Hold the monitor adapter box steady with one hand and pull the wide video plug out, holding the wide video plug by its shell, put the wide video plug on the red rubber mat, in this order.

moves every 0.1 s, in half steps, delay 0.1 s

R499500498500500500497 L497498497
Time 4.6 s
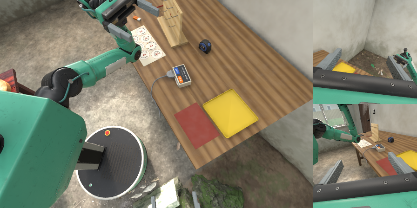C568 R500629230488507599599497513110e436682154 L486574338579506439439496421110e449660393

R496500514498504501500 L505506509504502502500
R492504540494510502494 L518516524509506505496
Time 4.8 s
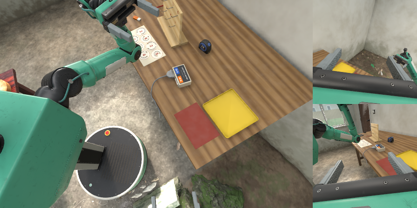C568 R500629231489507599599497512107e436682154 L487574339579508439439497421110e449660393

R489510569490516503500 L528534540515512508500
R489516590488522505496 L534554550519516513500
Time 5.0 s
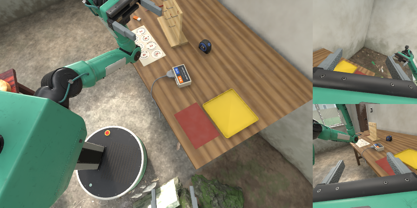C568 R499630238494511599600499506103e436683155 L490578343576513436436499423106e449662392

R487522597487524506500 L535568552523516515500
R485526598485526504495e506510529 L531574550523516515495e461524506
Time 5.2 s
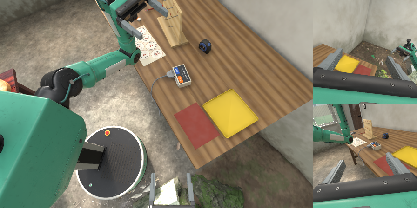C568 R498633249503516599600501497099e436684157 L494585349571523433431501428106e447665391

R484528596485526504500e508512538 L527578545523516515500e443516519
R481530596487524506496 L523580543523516515500e433504529
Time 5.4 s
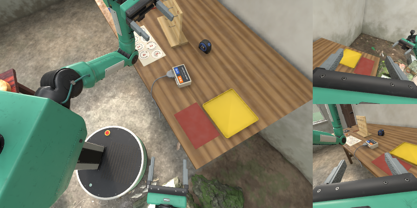C568 R496636260512522597599503487094e437685161 L498594354565532431426503432101e441666393

R483534595487524506500 L523582541523516515500e429498533
R484538594485526504495 L522584539523516515496e433490532
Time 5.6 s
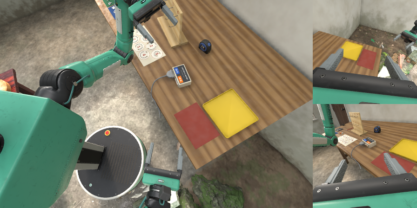C568 R495640271520527594598504479090e438687165 L500603359558541430422505438101e433666397

R483540592485526504500 L522586539524516514500e442486527
R482542591487526506496 L519586539524516514497e445478530
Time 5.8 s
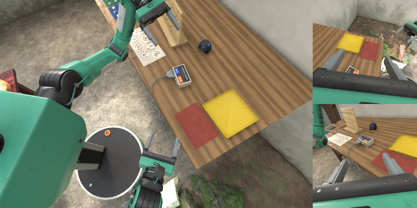C568 R493644281528532590595504469085e439688172 L503613363552550431418506443097e427665400

R483546589485526507500 L519588536523516515500e453474528
R483548589485524507495 L519588536523516515500e459464529
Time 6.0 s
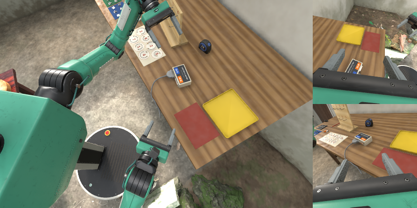C568 R491649291536538585591505460081e440690181 L505623367544559432414506449094e422662403

R486548587485524504500 L518586534523516515500e471468521
R485550585485526504496 L516588531523516515496e486478514
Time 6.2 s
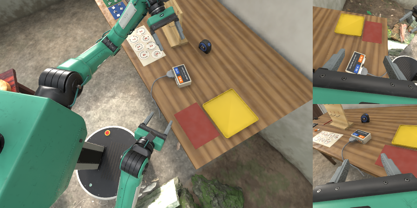C568 R490654301542543580587504452076e439691191 L508632371537566435411505455094e419658406

R485554585484526506500e502498587 L517592530524516514500e493482511
R486554584485524507496e536466556 L516592528523516512497
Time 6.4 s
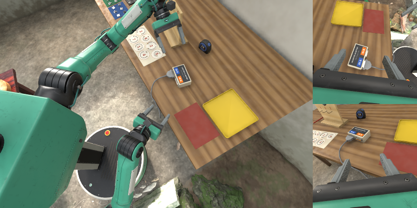C568 R489660310548549573582503443072e439692200 L510643375529574439408504461090e418656407

R491552577487524506500e589414520 L513586523521514513500
R496552568488522505500e614378507 L511580517520514512500
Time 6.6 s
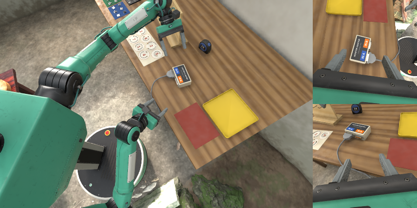C568 R488666320553553566577502436068e447684203 L511652378522579443406502467087e418653408

R502550556490518503497e594382523 L512570511518512509500
R507544543494510502500e553424529 L508558504511506507500
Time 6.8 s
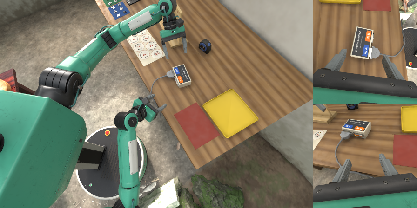C568 R488672326558556559572500430065e458671204 L513661379516584448404501472087e419651409

R507536530e523460525 L505544496
R504520515e509482514 L502524496
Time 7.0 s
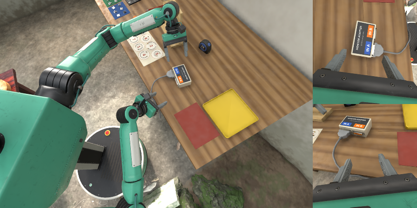C568 R489676330558557558570500429065e461666207 L514666379514585449404500472087e419652409

hold
hold
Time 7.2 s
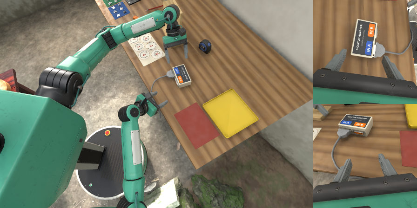C568 R489677331558557558571500429065e461666207 L514667379514585449404500472087e418652409

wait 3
R497498497 L497496497
hold
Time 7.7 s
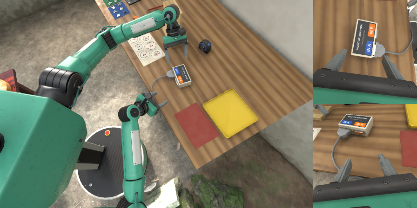C568 R489677330558557558571500429065e461666207 L514667379515585449404500472087e418652409

L497496497
R499498498
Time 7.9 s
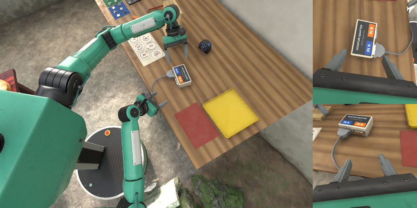C568 R489677330558557558571500429065e461666207 L514667379515585449404500472087e418652408

hold
hold
L504512492
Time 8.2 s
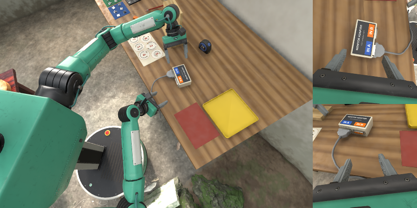C568 R489677330558557558571500429065e461666207 L514667379515585449404500472087e418652409

L509532482
L512546477
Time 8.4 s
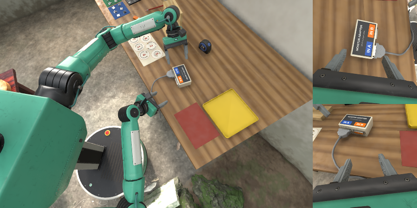C568 R489677330558557558571500429065e461666207 L515670377514585449404500472087e419653408

L512550477499502498500
L507542481
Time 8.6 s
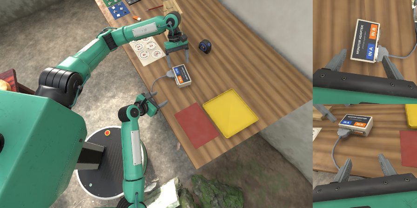C568 R489677330558557558571500429065e461666207 L516676375514585449404500473087e419654407

L503530485
L500516490
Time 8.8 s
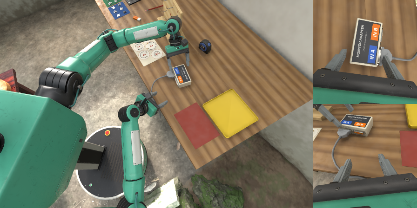C568 R489677330558557558571500429065e461666207 L517679373514585449404500473087e419656407

hold
hold
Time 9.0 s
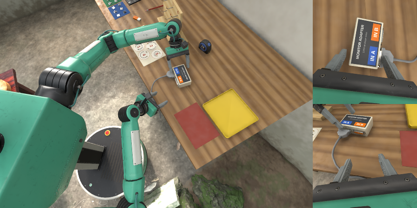C568 R489677330558557558571500429065e461666207 L517680373515585449404500473087e419656407

L499498498500500500460
L499498498500500500460
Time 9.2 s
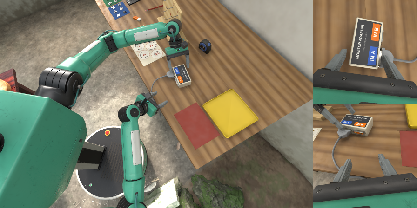C568 R489677330558557558571500429065e461666207 L517680373514585449404500473079e419656407

L499498498500500500460
L497498500502500499490
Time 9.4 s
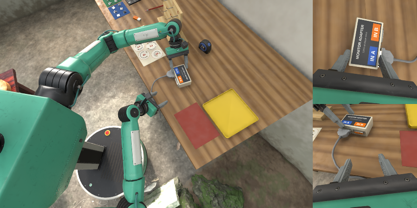C568 R489677330558557558571500429065e461666207 L517680373514585449404500473069e419656407

L497498500502500499490
L499498498500500500490
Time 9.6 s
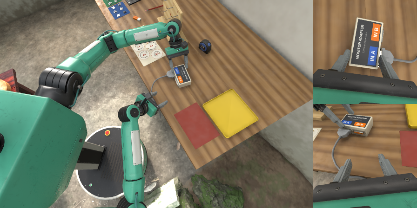C568 R489677330558557558571500429065e461666207 L517680373515585449404501473069e418656407

hold
hold
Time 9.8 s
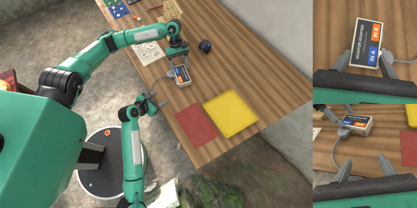C568 R489677330558557558571500429065e461666207 L517680373514585449404500473069e419656407

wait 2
L494498487500490500500
L490498472500482500500
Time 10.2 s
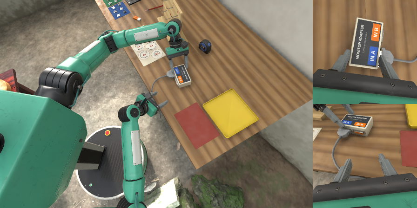C568 R489677330558557558571500429065e461666207 L517680373515585449404500472069e418657406

L484498459502476499500
L482498450502470499500
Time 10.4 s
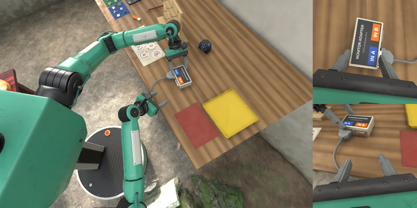C568 R489677330558557558571500429065e461666207 L516680369519585450406500465069e415659406

L481500446500466500500
L483500444501466502500
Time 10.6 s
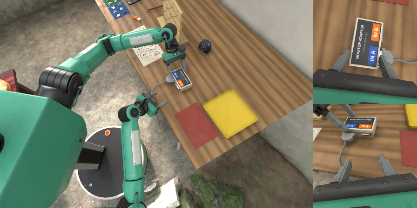C568 R489677330558557558571500429065e461666207 L514680364526585453412501453069e411662404

L483500444501468502500
L484500446500470500500
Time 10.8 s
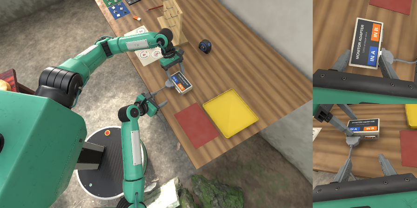C568 R489677330558557558571500429065e461666207 L512680358531585457418501442069e409664403

L486500455500476500500
L490500466500482500500e495516491
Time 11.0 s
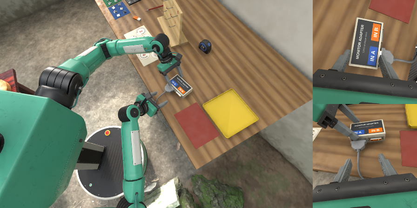C568 R489677330558557558571500429065e461666207 L510680352536585460425501434069e408666403

L495500481e498514491
hold
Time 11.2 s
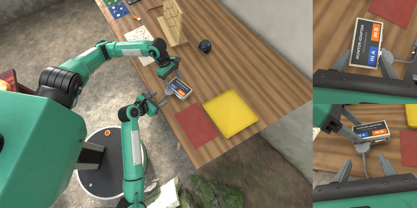C568 R489677330558557558571500429065e461666207 L509680349538585463429501429069e408667402

hold
hold
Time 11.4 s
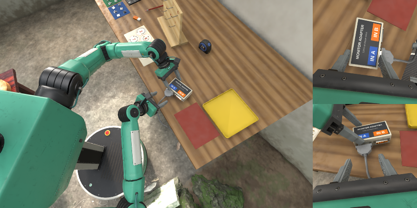C568 R489677330558557558571500429065e461666207 L509680349538585462429500429069e408667402

hold
hold
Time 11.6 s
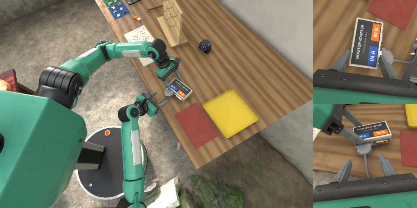C568 R489677330558557558571500429065e461666207 L509680349538585462429500429069e408667402

hold
hold
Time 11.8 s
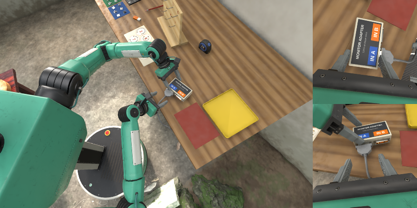C568 R489677330558557558571500429065e461666207 L509680349538584462429500429069e408667402

hold
hold
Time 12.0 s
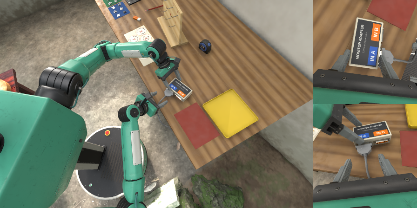C568 R489677330558557558571500429065e461666207 L509680349538585462429500429069e408667402

R505506506
R513514513
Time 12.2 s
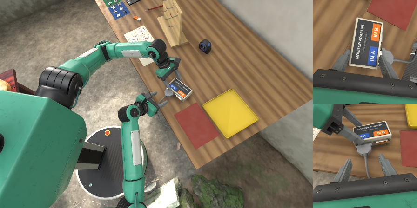C568 R490678331558557558571500429065e461666207 L509680349538584462429500429069e408667402

R518520519500498500500
R521522522
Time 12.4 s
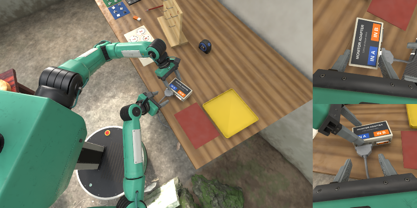C568 R492680333558557558571500430065e461666209 L509680349538585462429500429069e408667402

R522522523
R521520519
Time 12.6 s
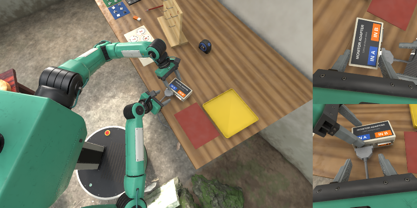C568 R494682336557557558571500430065e460666211 L509680349538585462429500429069e408667402

R514514514
R509508508
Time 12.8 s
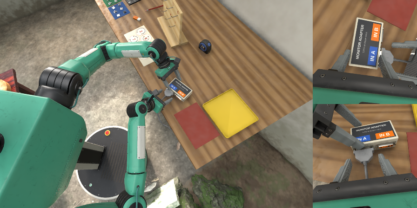C568 R496684338557557558571500430065e460666212 L509680349538585462429500429069e408667402

R504504505
hold
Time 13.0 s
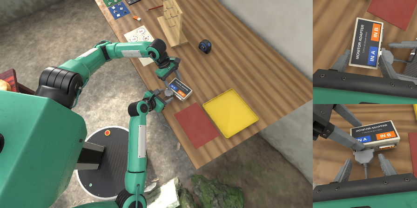C568 R497685338557557559571500430065e460666213 L509680349538585462429500429069e408667402

hold
hold
R500498497500500500460
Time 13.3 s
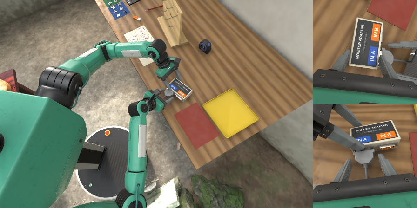C568 R497685338557557559571500430065e460666213 L509680349538585462429500429069e408667402

R500498497500500500460
R499500498500500500460
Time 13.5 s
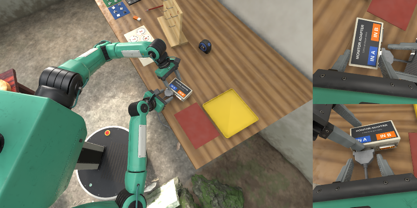C568 R497685338557557559572500430043e460666213 L509680349538584462429500429069e408667402

R499500498500500500490
R497500497500500500490 L500498500
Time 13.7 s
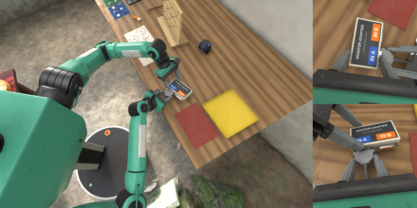C568 R497685338557557559571500430042e460666213 L509680349538584462429500429069e408667402

R495500494500500500490 L501500502
R491500489 L503500503
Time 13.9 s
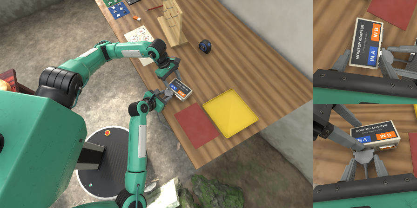C568 R497685338557557559572500430042e460666213 L509680349538584462429500430069e408667402

R487500485e505494493 L504498505
R483498480e508490488 L506500508
